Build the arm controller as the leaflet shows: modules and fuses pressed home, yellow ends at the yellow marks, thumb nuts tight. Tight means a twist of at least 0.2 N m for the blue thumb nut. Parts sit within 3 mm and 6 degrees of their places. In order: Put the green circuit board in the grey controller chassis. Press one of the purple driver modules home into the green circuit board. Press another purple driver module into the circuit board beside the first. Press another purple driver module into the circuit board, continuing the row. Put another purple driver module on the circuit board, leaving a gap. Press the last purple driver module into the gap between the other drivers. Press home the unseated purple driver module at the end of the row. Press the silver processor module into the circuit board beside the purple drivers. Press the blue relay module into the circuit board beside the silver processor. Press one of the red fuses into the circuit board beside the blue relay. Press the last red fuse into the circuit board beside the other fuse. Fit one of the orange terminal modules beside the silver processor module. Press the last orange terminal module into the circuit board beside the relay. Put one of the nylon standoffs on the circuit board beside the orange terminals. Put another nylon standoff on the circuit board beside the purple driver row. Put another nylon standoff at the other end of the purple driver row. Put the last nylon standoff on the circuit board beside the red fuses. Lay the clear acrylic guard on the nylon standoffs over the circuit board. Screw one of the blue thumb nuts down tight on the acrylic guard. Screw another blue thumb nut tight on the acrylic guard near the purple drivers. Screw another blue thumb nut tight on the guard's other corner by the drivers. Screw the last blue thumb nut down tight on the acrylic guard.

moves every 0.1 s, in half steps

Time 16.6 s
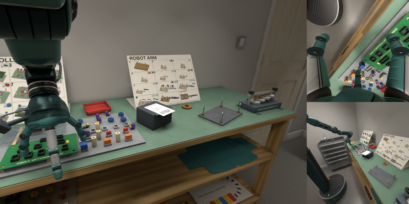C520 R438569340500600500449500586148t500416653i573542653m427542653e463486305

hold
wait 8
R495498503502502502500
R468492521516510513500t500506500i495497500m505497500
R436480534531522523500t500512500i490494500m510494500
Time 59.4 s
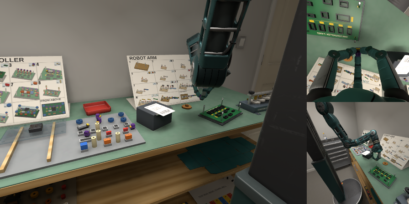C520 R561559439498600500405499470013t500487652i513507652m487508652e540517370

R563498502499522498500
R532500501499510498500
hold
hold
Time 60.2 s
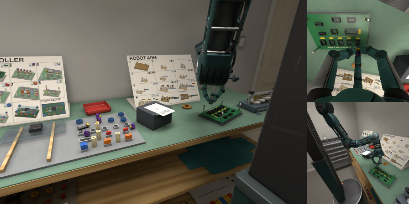C520 R570566439500600500402500479013t500487652i513507652m487508652e542517371

R500552500
R500528500
hold
hold
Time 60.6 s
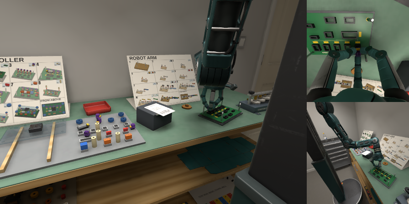C520 R570573439500600500402500479013t500487652i513507652m487508652e542517370

hold
R500502500
R500506500i488494493m510495495
R500508500
R500508500
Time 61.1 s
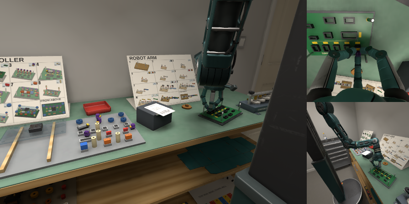C520 R570574439500600500402500479013t500487652i513507652m487508652e542517370

R500510500
R500512500
R499512502i488494493m510496495
R499514502500502500500t500507497i488494493m510496495
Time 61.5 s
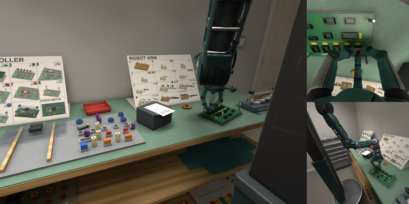C520 R570575439500600500402500479012t500487652i513507652m487508652e542517371

R499514502i488494494m510496496
Ri487494494m510496496
Rm510496496
Rm510496496
Rm510496496
R499512502m510496496
R499514502m510496496
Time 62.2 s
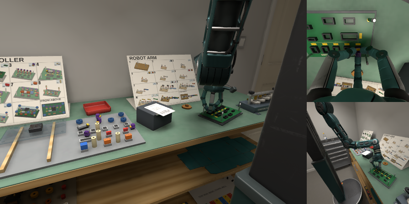C520 R570576439500600501402500480012t500487652i513508652m487507652e542517371

R499518502m510496496
R499520502m510497496
R499522502m510497496
R499520502m510497495
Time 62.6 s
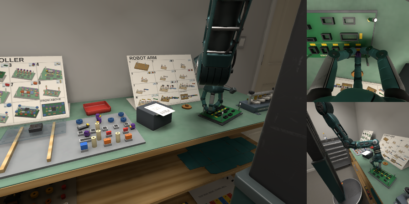C520 R570577439500600500402500480012t500487652i513508651m487507652e542517371

Rt500508496i489494495m510494494
R498522501
hold
R500520500
R500516500
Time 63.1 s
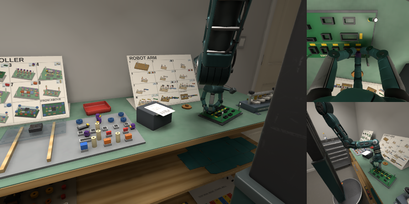C520 R570577440500600500402500480012t500487652i513508651m487507652e542517371

R499510498
R499504498
R499498498
R499494496
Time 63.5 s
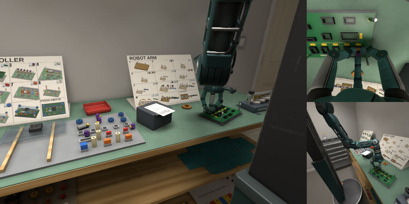C520 R570577439500600500402500480012t500487652i513508652m487507652e542517371

R499492496
hold
R499496498
hold
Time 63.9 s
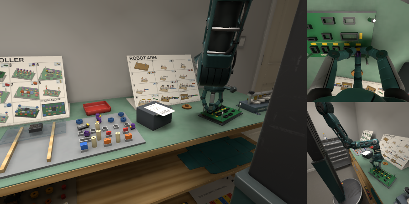C520 R570576439500600500402500480012t500486652i513508652m487507652e542517370

hold
R499504498t500507498i491495496m507496497
R499506498t500502499i497498499m502499499
Rt500499500i501500500m499500500
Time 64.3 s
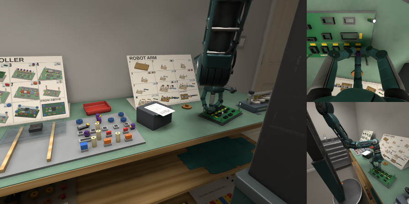C520 R570577439500600500402500480014t500486653i513508652m486508652e542517370

Ri501501500
Rt500498499i502501499m499501499
R500498500t500498499i502501499m498501499
R500490500t500497500i503502500m497501500
R500484500i502501500m498501500
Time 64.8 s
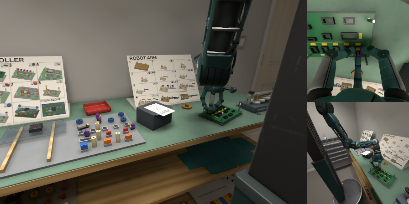C520 R570576439500600500402500480019t500483652i516509651m484509651e542517370

R499480502t500497501i501501501
R497480505t500498500
R499486504t500498500i501500501m499500501
hold
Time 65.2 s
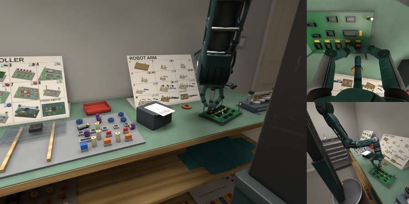C520 R570572440500600500402500480023t500480652i517510652m483510652e542517371

hold
hold
Rt500505500i495497500m505497500
hold
Rt500505500i495497500m505497500
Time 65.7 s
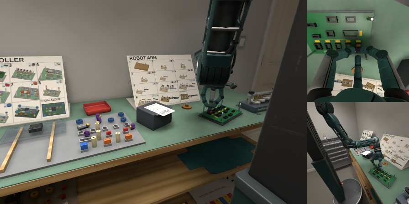C520 R570572440500600500402500480016t500484652i514508653m486508653e542517371

Rt500505500i495497500m505497500
Rt500505500i495497500m505497500
R500502500t500505500i495497499m505497499
R500504500t500505500i495497499m505497499
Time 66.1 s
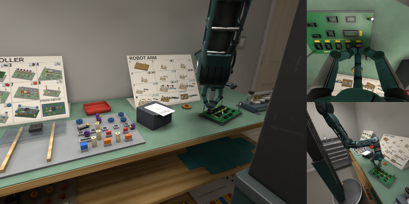C520 R570572440500600500402500480004t500490652i508505653m491505652e542517371

R500506500t500505500i495497500m505497500
R500510500t500505500
R499512498t500503499i497498498m503498498
R499518498t500505497i494496496m506496496
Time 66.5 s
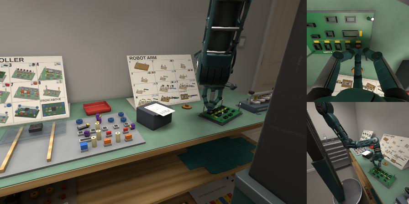C520 R570573439500600501402500480000t500492653i506504652m492504654e542517371

R500522500t500506497i494496497m507496496
R500522500
R500522500t500506497i492496497m509495495
Rt500510496i489493495m513493493
Rt500511495i487493494m514492492
